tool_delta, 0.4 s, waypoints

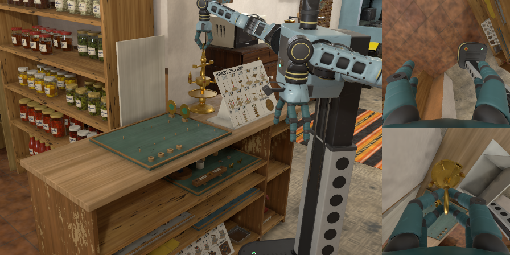R 72 394 2157, 0 100 0, 98 0 -19, 2, tips 18 -9 131, 19 9 131, -19 9 131, -19 -9 131. L 284 416 1047, 0 100 0, -15 0 99, 112, tips 19 66 131, 19 -66 131, -19 -66 131, -19 66 131. Base. Camera 751, 1 37 93, 100 -1 0

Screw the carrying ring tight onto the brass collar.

R500500501500500485528t500484500i500518500m500516500r500483500 L500500500 B500500500
